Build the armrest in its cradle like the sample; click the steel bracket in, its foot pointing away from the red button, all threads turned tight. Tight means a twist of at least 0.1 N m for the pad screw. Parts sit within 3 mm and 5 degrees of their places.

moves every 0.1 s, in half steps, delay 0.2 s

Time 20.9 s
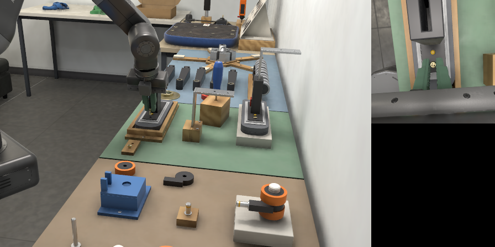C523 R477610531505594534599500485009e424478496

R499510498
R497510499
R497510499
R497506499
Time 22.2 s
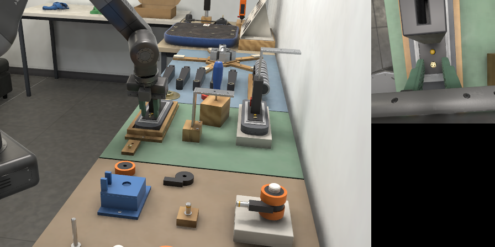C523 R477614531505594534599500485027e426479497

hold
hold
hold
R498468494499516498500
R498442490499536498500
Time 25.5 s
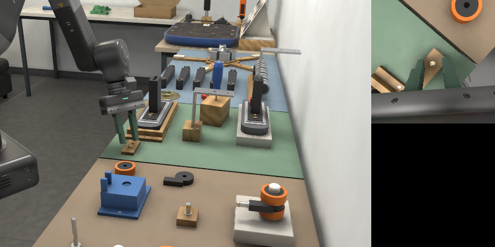C523 R466620492520594472419500441027e425479500

hold
hold
hold
hold
hold
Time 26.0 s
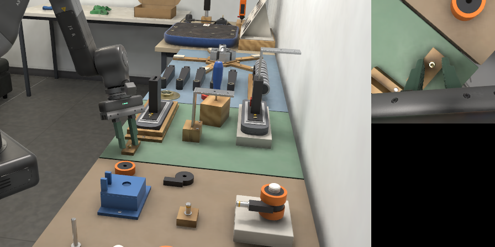C523 R466622492520594472419500441027e426481501

R501498497
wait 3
R500498500500500500472
hold
hold
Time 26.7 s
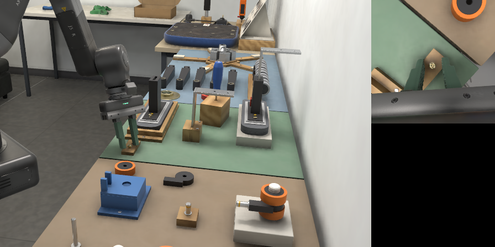C523 R466622491520594472419500441027e426481500

R497500499
hold
hold
hold
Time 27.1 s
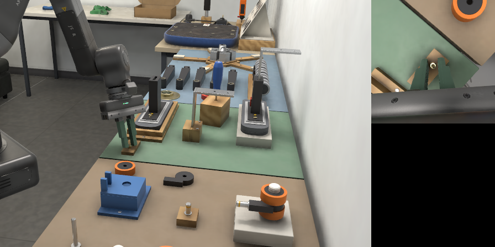C523 R466622491520594472419500441010e426481500

hold
R499476498500502500500
R499450503500504500500
R496434523500512500500
R492432548500520500500
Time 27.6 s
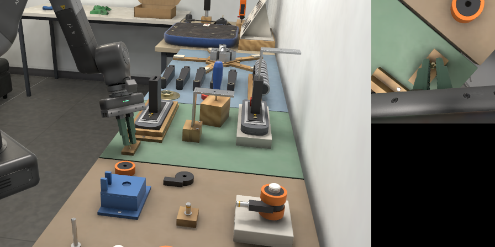C523 R466617492520594472418500442009e422477498

R489446574500522500500
R487462590500522500500
R489472598500524500500
R489474598500524500500
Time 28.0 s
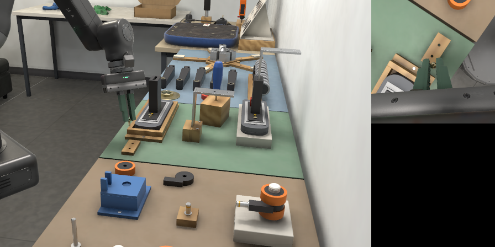C523 R464605506516594470410501456009e411473500

R489474598500524500500
R489474596500524500500
R491474597501524502500
R493476596501524502500
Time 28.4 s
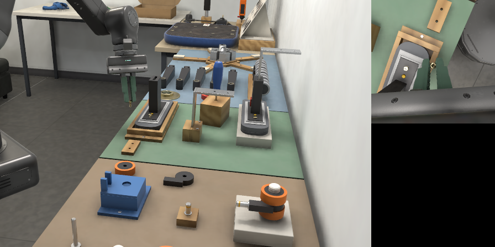C523 R462600527510594467404501473009e408476509

R500480598502524499500
R510484595502524499500
R528496588500524500500
R549510574500524500500
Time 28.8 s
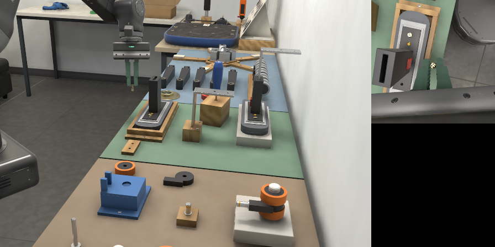C523 R462596546504594466401500488009e409480516

R568530545500522500500
R577542518502522499500
R561552503502518499500
R536554499502512499500
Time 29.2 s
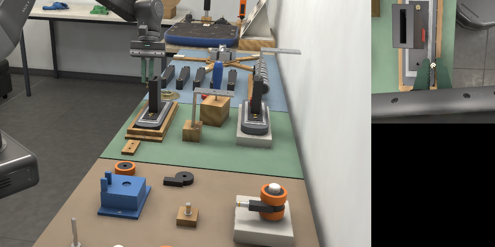C523 R476601560497594465400500508009e420495528

R515538501499506498500
R506518500499504498500
hold
hold
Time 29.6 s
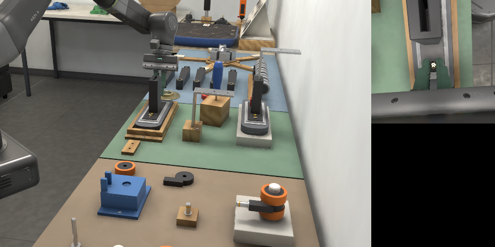C523 R481609560495594466401500514009e426502531

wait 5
R497500499
R499506498
R499510498
R500510500
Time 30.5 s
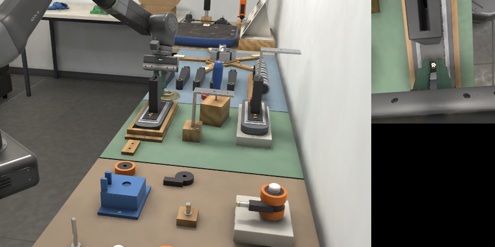C523 R481610560495594466401500515009e426502531

R500508500
R499510498
R499510498
R497510499
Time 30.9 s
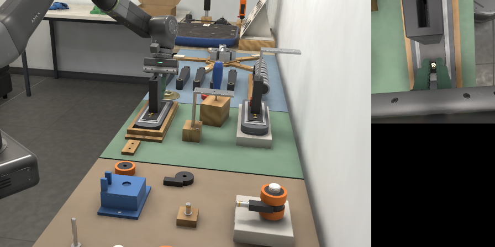C523 R481612560495594466401500515009e427503532

R497508499
hold
hold
hold
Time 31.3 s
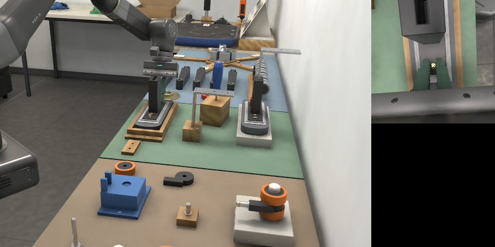C523 R481614560495594466401500514009e427504532

R499498498500500500519
hold
hold
hold
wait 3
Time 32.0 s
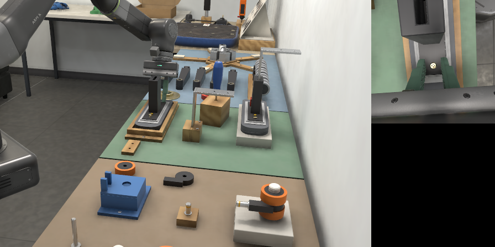C523 R481614560495594466401500515028e427504532

hold
R505458502505492502537
R514420508510482505500
R533412507513476506500
R553430506514472508500
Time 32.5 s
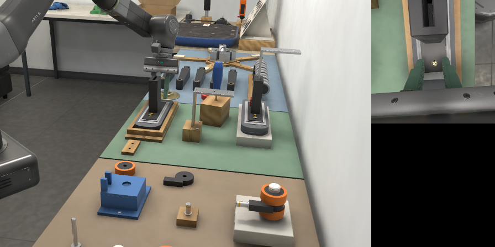C523 R483606561496595469400498508028e426500529

R570442506515468507500
R574446504515466505500
R575446502515468505500
R575448500515468505500
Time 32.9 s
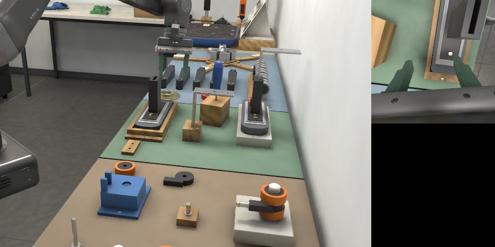C523 R496592563497598478401494485065e430498524

R574448494514468503500
R572446488515466501500
R571446480515466501500
R569446472515468501500
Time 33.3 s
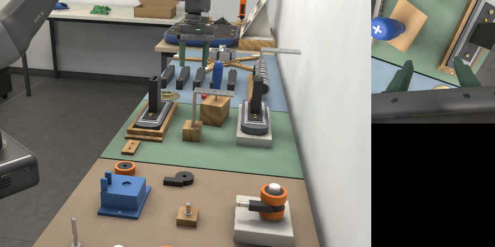C523 R512581562498599489408494461065e437501520

R562450466513470500500
R553456463512472498500
R533472473508480499500
R514486486504490500500
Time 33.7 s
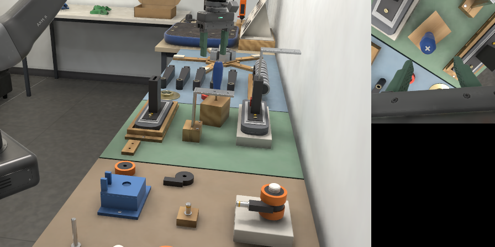C523 R526571555500600498420499440065e444503515

hold
hold
R497498499
hold
hold
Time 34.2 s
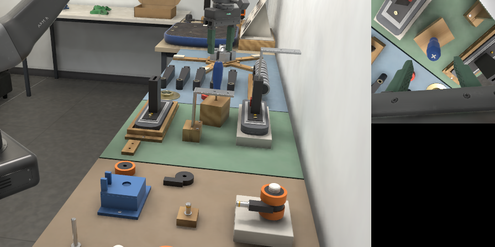C523 R528569553500600500422500437065e445504513

hold
R496498500
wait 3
R496538500
R494578500498500501500
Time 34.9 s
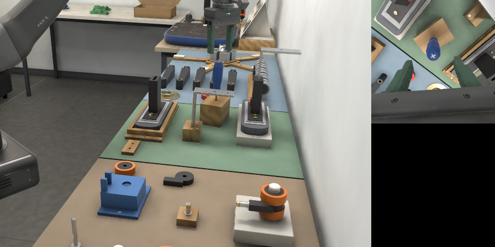C523 R528569553500600500422500437065e445503513

R496596500
R497590499
R497570497
R497548499
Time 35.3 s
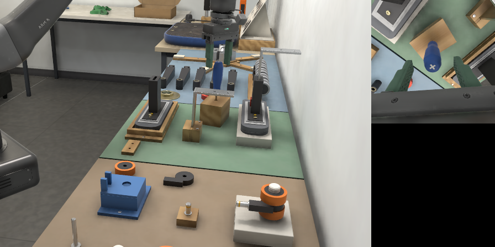C523 R528585553499600499422499437065e447507515

R497522499
hold
hold
hold
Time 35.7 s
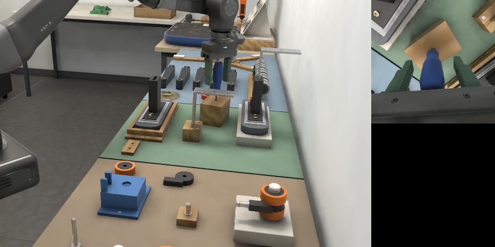C523 R528594553499600499422499437065e447509516

R498498501500500500460
R498498501500500500460
R497500499500500500460
R497498499500500500460
R499498498499500498467
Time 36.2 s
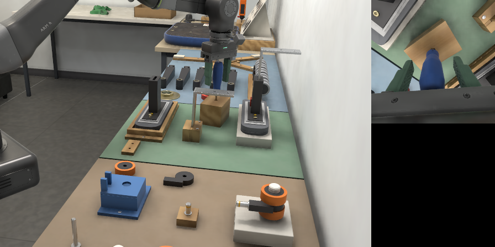C523 R528594553499600499422499437044e447509516

hold
R498498501500500500500
hold
R497498499
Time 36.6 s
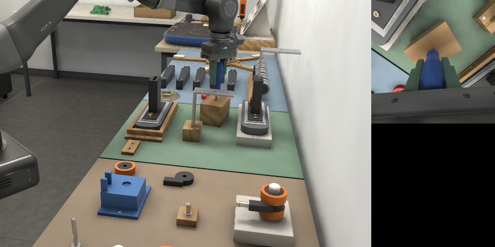C523 R528595553500600499422499437027e447509516

hold
hold
hold
R498458501
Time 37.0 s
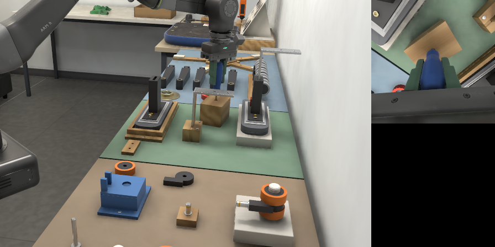C523 R528595553499600499422499437027e447509516

R498418501
R497398499
R497408499
R500442500
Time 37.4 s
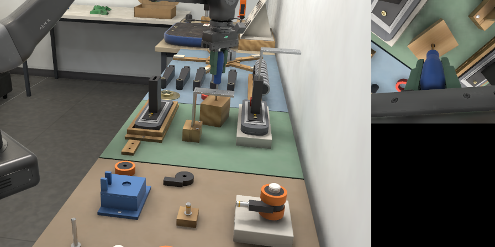C523 R528581553499600499422499437027e445505514

hold
hold
R497498499
R494496500500494500500
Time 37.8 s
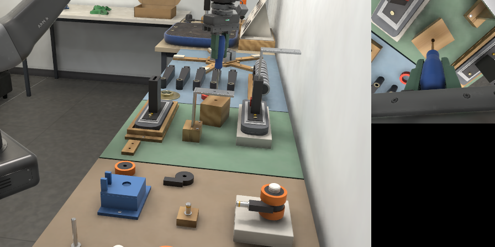C523 R528574554499600499422499437027e445504514

R480496503500460500500
R465498504500426500500
R457496505500408500500
R457494505500404500500
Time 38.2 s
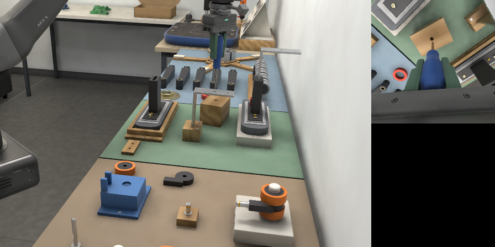C523 R524574554499600499443499418027e442501514

R457496505500404500500
R457496505500406500500
R458496507500406500500
R458496507500404500500
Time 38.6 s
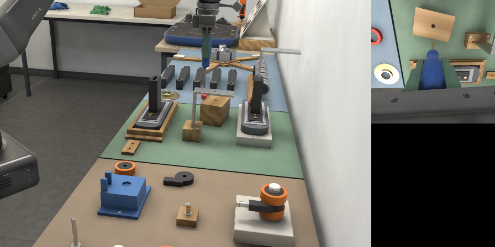C523 R515573555500600499510499401027e436494513

R457496505500404500500
R457496505500404500500
R457496505501404502500
R459496505501406502500
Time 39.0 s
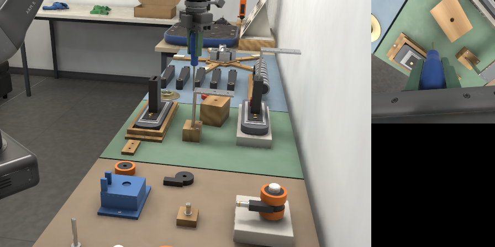C523 R507573557501600499573499432027e429489512

R457496505500406500500
R457496505500404500500
R457496505500404500500
R457496505500404500500
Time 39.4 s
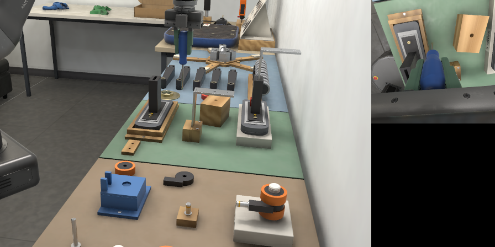C523 R498573558501600500600499496027e424484510

R458496507500404500500
R459496505500406500500
R459500505500406500500
R459506505500404500500
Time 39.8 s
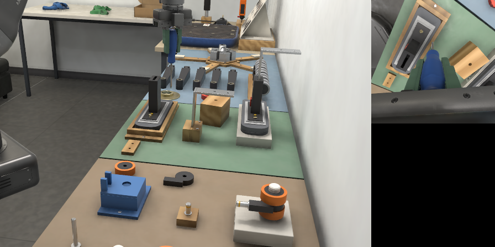C523 R489572560500600500579500562027e418480509

R465516504500404500500
R474526503500408500500
R485532501500422500500
R493534498500440500500
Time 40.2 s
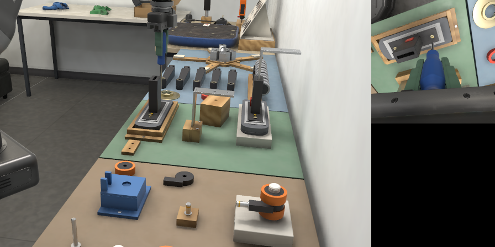C523 R482576561500600500520500598027e415479509

R497524499500464500500
R497510499500484500500
R497502499500494500500
hold
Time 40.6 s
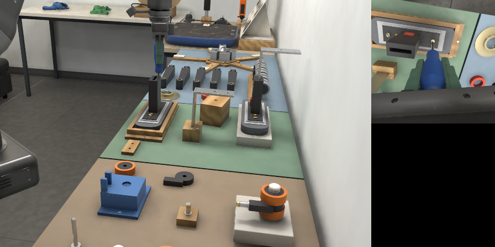C523 R481581561500600500490500599027e416480511

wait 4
R499496498
hold
hold
R499498498
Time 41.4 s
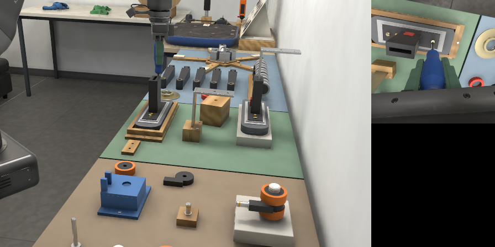C523 R481581561500600500489500599027e416480511

hold
R499500498
R499504498
R500508500
R500514500
R499516498500508500500
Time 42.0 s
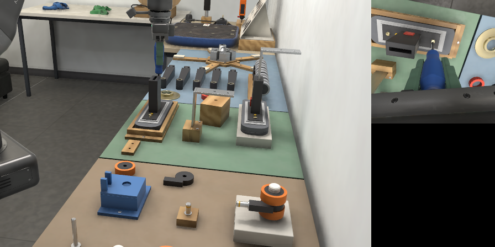C523 R481582561500600500489500599027e416480511

R499510498500548500500
R499502498500590500500
R499502498500612500500
R497502499500616500500
